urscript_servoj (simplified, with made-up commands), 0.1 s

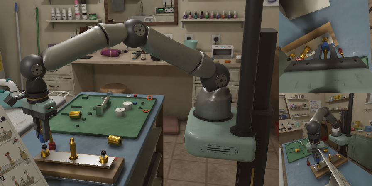R joints -28 54 25 56 -21 74 -20, 567 427 117, 0 0 -100, 94 -35 0, 24. Torso joints 525. Base. Camera 48 1176 538, 24 -92 -32, -97 -24 -3
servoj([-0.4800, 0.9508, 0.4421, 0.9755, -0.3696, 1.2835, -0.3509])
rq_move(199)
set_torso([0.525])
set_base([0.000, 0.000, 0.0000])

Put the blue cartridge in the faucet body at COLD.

servoj([-0.4825, 0.9553, 0.4415, 0.9700, -0.3701, 1.2826, -0.3505])
rq_move(222)
